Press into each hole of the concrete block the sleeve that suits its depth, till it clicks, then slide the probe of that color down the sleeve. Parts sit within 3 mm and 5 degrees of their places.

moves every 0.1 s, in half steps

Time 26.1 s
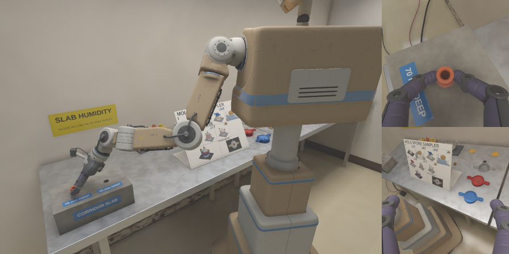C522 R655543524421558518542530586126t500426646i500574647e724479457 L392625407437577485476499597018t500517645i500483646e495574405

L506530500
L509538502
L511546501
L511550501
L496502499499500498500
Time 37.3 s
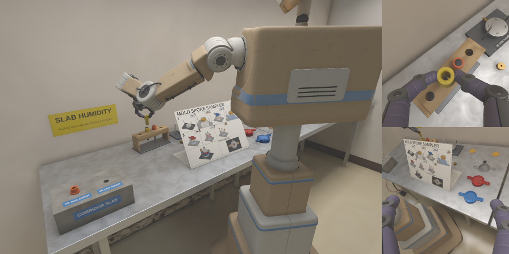C522 R655543524421558518542530586126t500426646i500574647e724479457 L431601537501579562600500499018t500518646i500484646e460553450

L453506435501460502500
L460506437501460502500
L466504437500460500500
L471504438500460500500
L475504437500460500500
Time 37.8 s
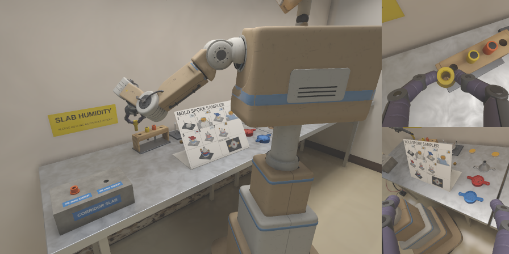C522 R655543525421558518542530586126t500426646i500574647e724479457 L420603520479578558594500534018t500518646i500484646e463559435

L480506435500460500500
L484504434498460501500
L488504433498460501500
L492504431501460502500e540534473
L496504430501460502500e552546486
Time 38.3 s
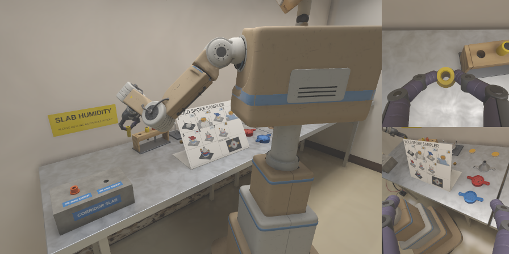C522 R655543525421558518542530586126t500426646i500574647e724479457 L415605505462579549579500562018t500518646i500484646e471566425

L499504427500460500500e561550500
L502504424498460501500e563548508
L505506421498460501500e567546513
L509506420498460501500e569544515
L513504417500460500500e572540516
